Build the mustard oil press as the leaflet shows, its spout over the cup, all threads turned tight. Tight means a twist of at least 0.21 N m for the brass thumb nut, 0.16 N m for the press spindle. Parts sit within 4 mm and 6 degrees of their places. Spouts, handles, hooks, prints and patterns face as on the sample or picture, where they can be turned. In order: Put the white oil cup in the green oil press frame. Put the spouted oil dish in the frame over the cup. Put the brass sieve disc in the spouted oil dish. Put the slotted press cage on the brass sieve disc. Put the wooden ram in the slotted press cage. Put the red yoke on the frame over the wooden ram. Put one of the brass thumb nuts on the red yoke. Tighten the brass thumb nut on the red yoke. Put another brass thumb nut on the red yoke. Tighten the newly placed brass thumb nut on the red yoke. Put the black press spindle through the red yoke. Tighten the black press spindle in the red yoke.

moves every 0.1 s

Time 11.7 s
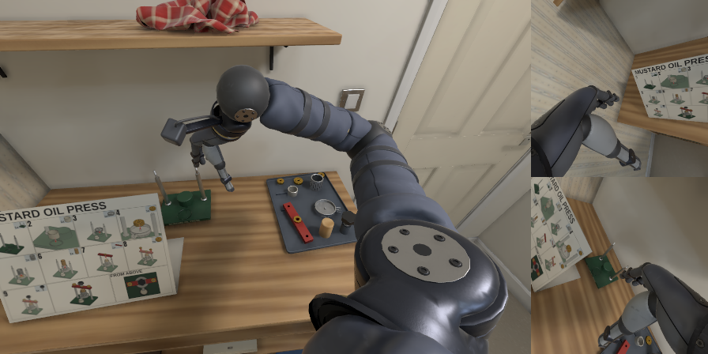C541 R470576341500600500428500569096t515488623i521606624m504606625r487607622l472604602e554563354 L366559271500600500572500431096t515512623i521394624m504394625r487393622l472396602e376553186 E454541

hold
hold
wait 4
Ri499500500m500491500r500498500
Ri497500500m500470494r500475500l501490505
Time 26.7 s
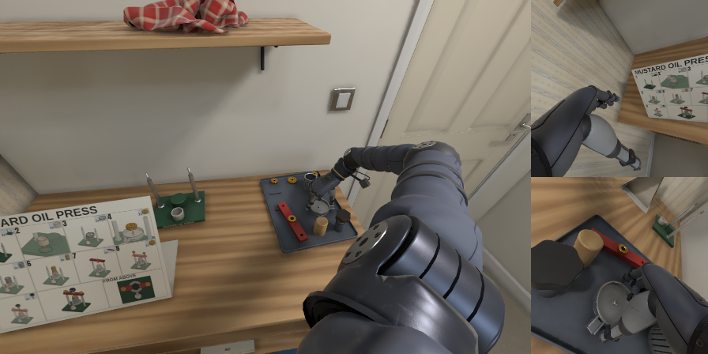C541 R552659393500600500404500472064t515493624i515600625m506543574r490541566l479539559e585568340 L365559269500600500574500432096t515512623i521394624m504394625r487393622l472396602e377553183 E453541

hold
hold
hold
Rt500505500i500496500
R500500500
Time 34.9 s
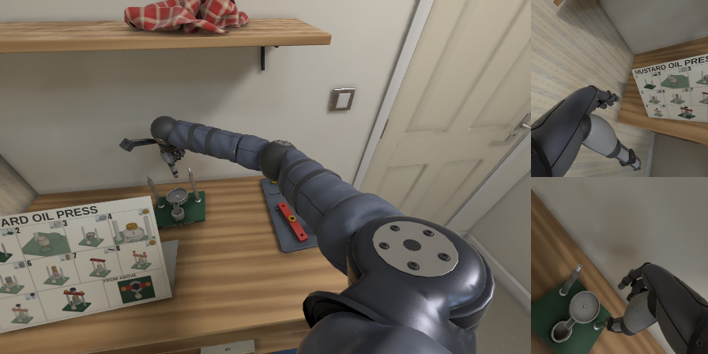C541 R420618399500600501454499589035t515513625i515582626m506543574r490540566l478539560e509574350 L365559269500600500574500432096t515512623i521394624m504394625r487393622l472396602e377553183 E453541

R545480515500513499500i500498500
R551496516499513499500t500507499i500493499m500500499r500500499l501500499
R553508516499513500500t500499500i500499500m500500501r500500501l501500500
R552517516500513500500t500507499i500493499m500500499r500500499l500500499
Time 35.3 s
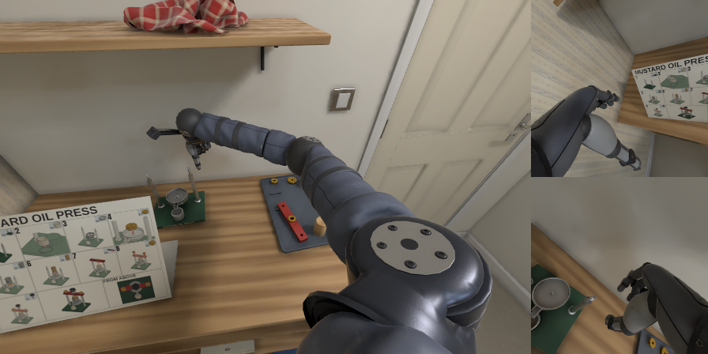C541 R443615406500600500474500597030t515515625i515576625m506543574r490540566l479539559e524574354 L365560269500600500574500432096t515512623i521394624m504394625r487393622l472396602e377553183 E453541

R551520516500513500500t500499500i500503500m500500501r500500501l500500501e535504503
R550521516500513500500e534502501
R551521516500513500500
R551521515500513500500
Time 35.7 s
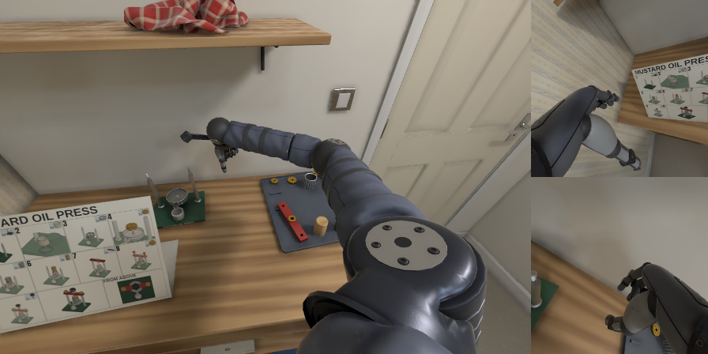C541 R465624413499600501493499600031t515515624i515579625m506543575r490540566l479539560e539575354 L365559269500600500574500432096t515512623i521394624m504394625r487393622l472396602e377553183 E453541

R551521515499513499500
R550521516499513499500
R550521516500513500500
R550521515500513500500
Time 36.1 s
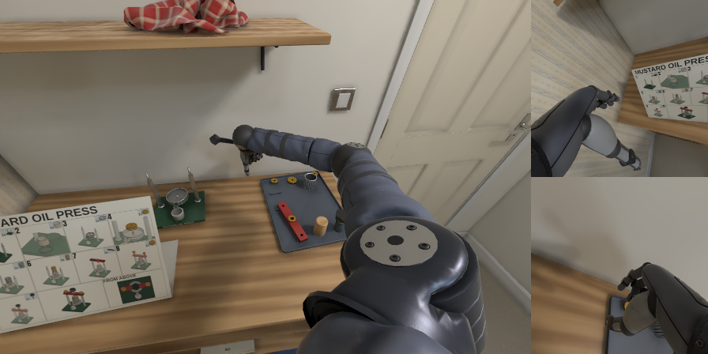C541 R486633420500600500512500599031t515515624i515579625m506543575r490540566l479539560e551577352 L365559269500600500574500432096t515512623i521394624m504394625r487393622l472396602e377553183 E453541

R551521515500513500500
R551521516500513500500e518498496
R551521516500514500500e516497496
R550521515500514500500
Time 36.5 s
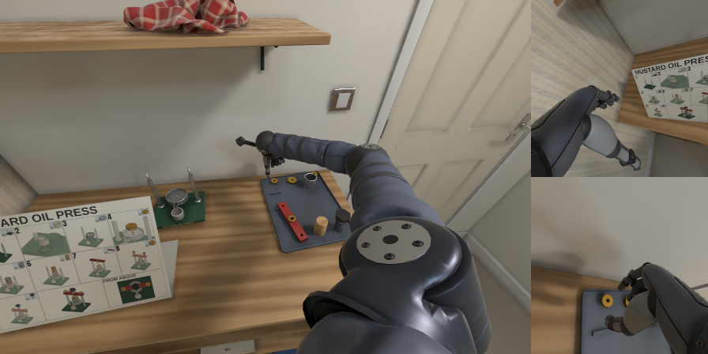C541 R505641426500600500529500596031t515515624i515579625m506543575r490540566l479539560e559576351 L365559269500600500574500432096t515512623i521394624m504394625r487393622l472396602e377553183 E453541

R549522515500513499500
R547521515501511499500
R542521513501508500500
R531517509500505500500
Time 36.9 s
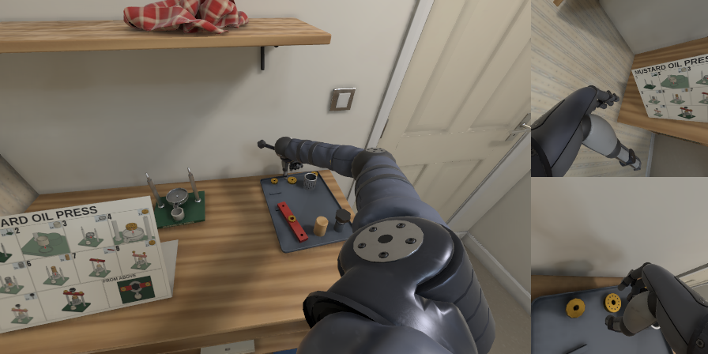C541 R527651433500600500545500589031t515515624i515579625m506543575r490540566l479539560e562578349 L365559269500600500574500432096t515512623i521394624m504394625r487393622l472396602e377553183 E453541

R519513506
R509507502
hold
hold
hold
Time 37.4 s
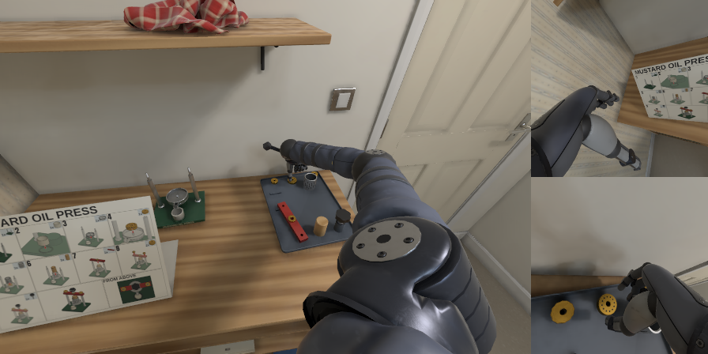C541 R530654434500600500546500589031t515515624i515579625m506543575r490540566l479539560e563579348 L365559269500600500574500432096t515512623i521394624m504394625r487393622l472396602e377553183 E453541

R499505500t500501500i500499500
R499509501
R499512501
R500512500
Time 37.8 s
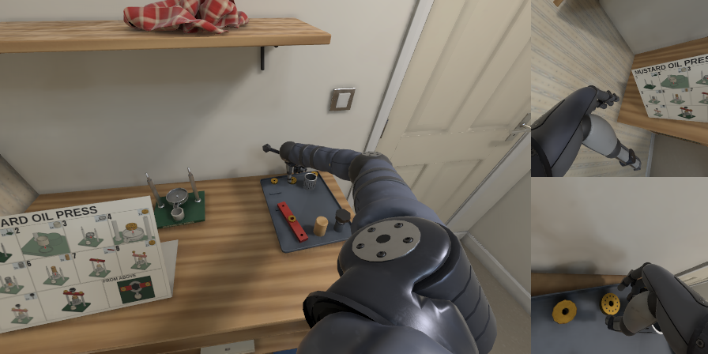C541 R530657434500600500546500589030t515516624i515578625m506543575r490540566l479539560e561581348 L365559269500600500574500432096t515512623i521394624m504394625r487393622l472396602e377553183 E453541

R500511500
R500509500
R500506500
R500504500
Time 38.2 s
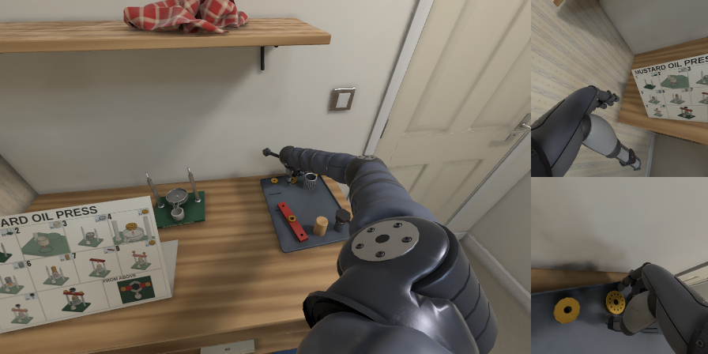C541 R530661434500600500546500589030t515516624i515578625m506543575r490540566l479539560e559583348 L365559269500600500574500432096t515512623i521394624m504394625r487393622l472396602e377553183 E453541

hold
hold
hold
Rt500505500i500495500
hold
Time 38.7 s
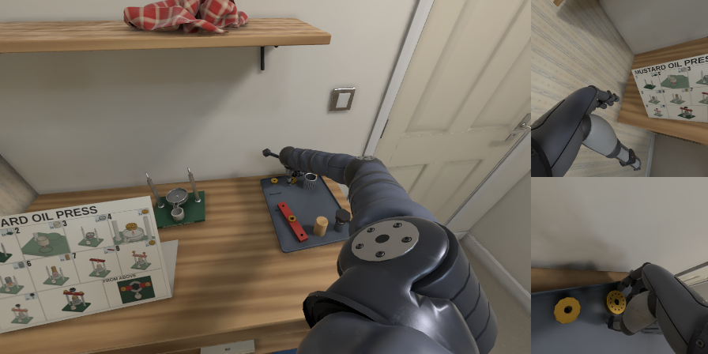C541 R530662434500600500546500589027t515518625i515575625m506543575r490540566l479539560e559583348 L365559269500600500574500432096t515512623i521394624m504394625r487393622l472396602e377553183 E453541

Rt500505500
Rt500504500i500496500
Rt500504500i500496500
Rt500503500i500498500m500500499r500500499
Rt500507499i500494499m500500498r500500498l500500498
R500501500t501511498i501490498m500500497r500500497l501500497
R500495500i501489498m500500497r500500497
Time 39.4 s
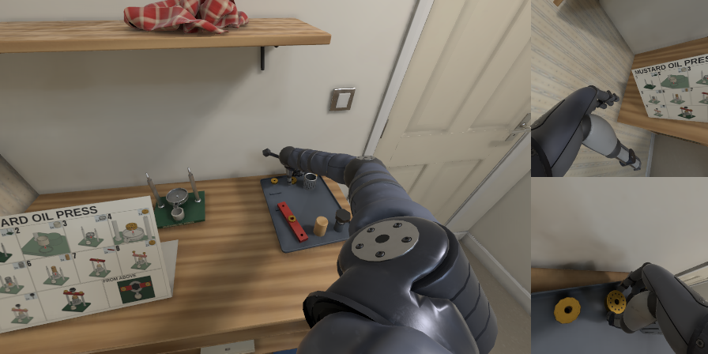C541 R530661434500600500546500589021t515522625i515572625m506543572r490540564l479539558e559583348 L365559269500600500574500432096t515512623i521394624m504394625r487393622l472396602e377553183 E453541

R499484499t501513498i501488498m500500497r500500497l501501497
R492473495500499500500m500500497r500500497
R481467486500496500500m500500497r500500497l500500498
R470469478500494500500t501512497m500500497r500500497l500500498e513484500
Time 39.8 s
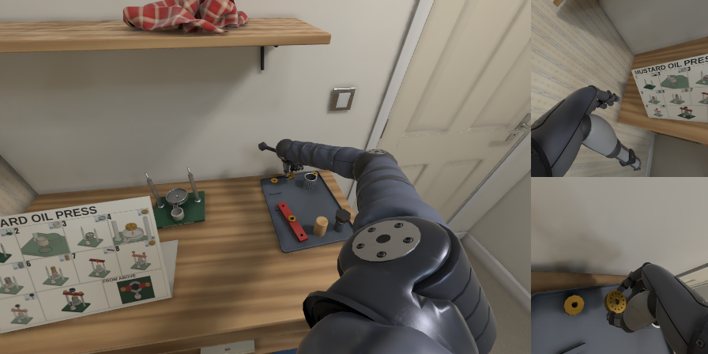C541 R526652431500600500544500590021t515522625i515573625m506544569r490540561l479540555e563579348 L365559269500600500574500432096t515512623i521394624m504394625r487393622l472396602e377553183 E453541

R463475473500492500500e508487501
R459482470500491500500i502487497m500500497r500501497l500501498
R458486469500491500500
R457489469500491500500t500511498m500500497l500501498
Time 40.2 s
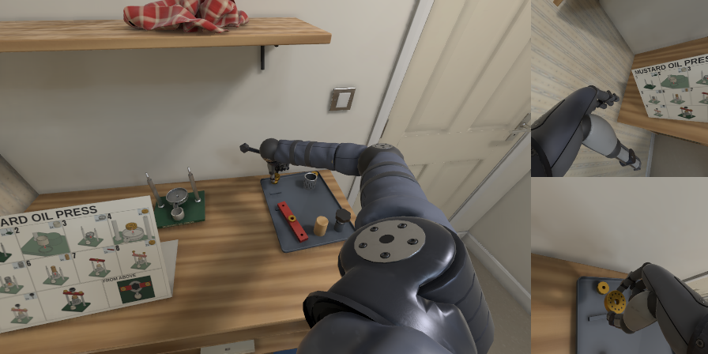C541 R507643417500600501531499595021t515522624i515572625m506544565r490541558l479541552e565575349 L365559269500600500574500432096t515512623i521394624m504394625r487393622l472396602e377553183 E453541

R457491469499491500500t500512498i501488498m500501498r499501499
R457491469499491500500
R456491468499490501500
R457491469500490501500m500501499r500501499l500501499e484504504
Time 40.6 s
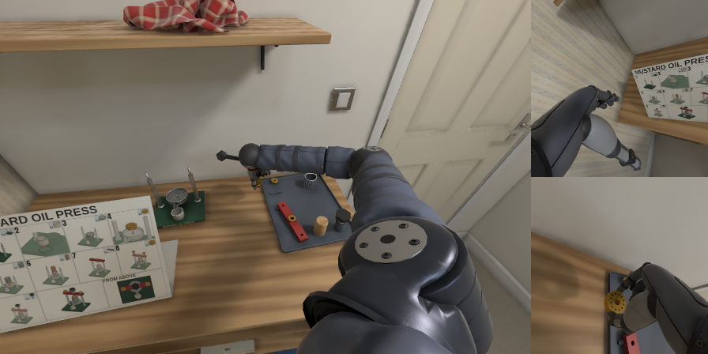C541 R492640405500600500519500598022t515522625i515572625m506545563r490541557l478541551e561577350 L365559269500600500574500432096t515512623i521394624m504394625r487393622l472396602e377553183 E453541

R457491469500491500500e481505504
R457491469500491500500e477506504
R457492468500491500500e475506504
R457491469500491500500
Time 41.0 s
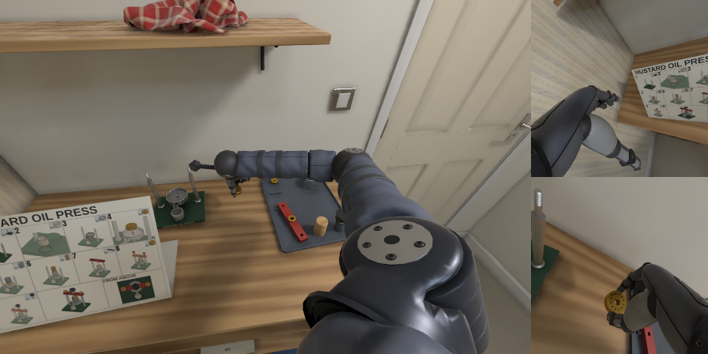C541 R471636390500600501504499600022t514522625i515572625m506545563r490542556l478542551e551580351 L365559269500600500574500432096t515512623i521394624m504394625r487393622l472396602e377553183 E453541

R456490471499491500500
R454489475499491500500
R452487479500490500500
R452486485500490500500
